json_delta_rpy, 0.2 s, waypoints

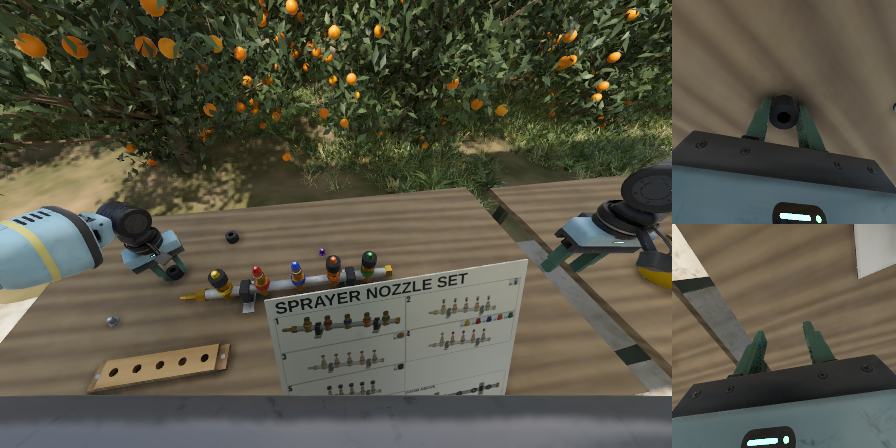R 418 -479 167, 0 0 -100, 1 100 0, 51. L 495 457 17, 0 0 -100, -66 75 0, 34. Base. Camera 153 0 568, 69 0 -72, 0 -100 0

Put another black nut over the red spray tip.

{"right": {"position": {"x": 0.0, "y": 0.1, "z": -0.2}}, "left": {"position": {"x": 0.0, "y": 0.0, "z": 3.5}, "grip": 0.00}, "base": {"forward": -0.1, "left": 0.0, "turn_left": 0.0}}
